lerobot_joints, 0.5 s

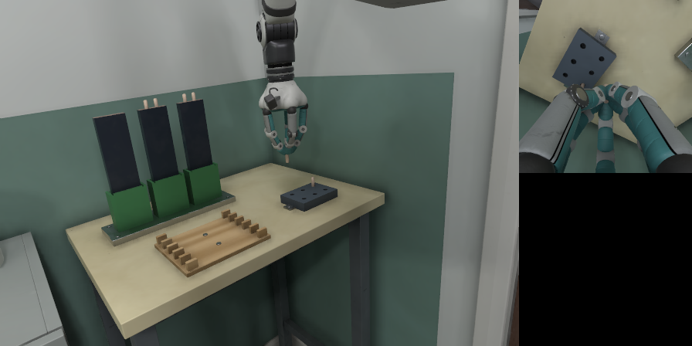R joints 50 62 81 0 37 -9, 454 -461 132, 0 0 -100, 76 -65 0, 2, tips 0 -8 147, 8 -2 148, 6 8 147, -6 8 147, -8 -2 147. Torso joints 861. Base. Camera 86 246 337, 51 -80 -31, -86 -50 -10
{"j1.pos": 49.5, "j2.pos": 61.6, "j3.pos": 81.0, "j4.pos": 0.0, "j5.pos": 37.4, "j6.pos": -9.1, "grip.pos": 1, "thumb_x.pos": 0.0, "thumb_y.pos": -7.7, "thumb_z.pos": 146.9, "index_x.pos": 8.2, "index_y.pos": -2.4, "index_z.pos": 147.8, "middle_x.pos": 5.7, "middle_y.pos": 8.1, "middle_z.pos": 146.6, "ring_x.pos": -5.7, "ring_y.pos": 8.1, "ring_z.pos": 147.0, "little_x.pos": -8.3, "little_y.pos": -2.1, "little_z.pos": 147.5, "t1.pos": 861.1, "forward.pos": 0.0, "left.pos": 0.0, "turn_left.pos": 0.0}

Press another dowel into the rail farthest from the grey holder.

{"j1.pos": 38.9, "j2.pos": 54.8, "j3.pos": 82.9, "j4.pos": 0.2, "j5.pos": 42.5, "j6.pos": 1.4, "grip.pos": 5, "thumb_x.pos": 0.0, "thumb_y.pos": 9.1, "thumb_z.pos": 136.3, "index_x.pos": -16.8, "index_y.pos": 5.4, "index_z.pos": 128.9, "middle_x.pos": -7.9, "middle_y.pos": -10.4, "middle_z.pos": 131.1, "ring_x.pos": 8.7, "ring_y.pos": -12.1, "ring_z.pos": 130.4, "little_x.pos": 16.3, "little_y.pos": 4.8, "little_z.pos": 128.8, "t1.pos": 861.1, "forward.pos": -0.1, "left.pos": 0.1, "turn_left.pos": 0.0}
